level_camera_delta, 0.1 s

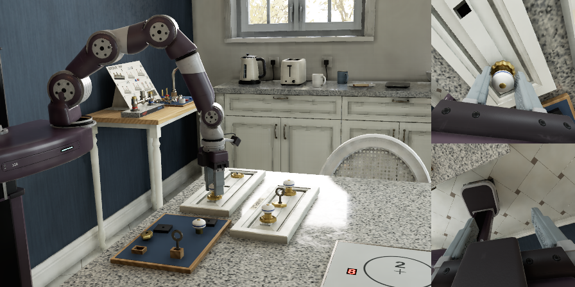R -482 265 956, 0 100 0, -50 0 -86, 94. L -19 502 1495, 0 100 0, 49 0 -87, 42. Base. Camera 551, -1 24 97, 100 3 0

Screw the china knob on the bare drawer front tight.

L500501500500445500506 B500500500
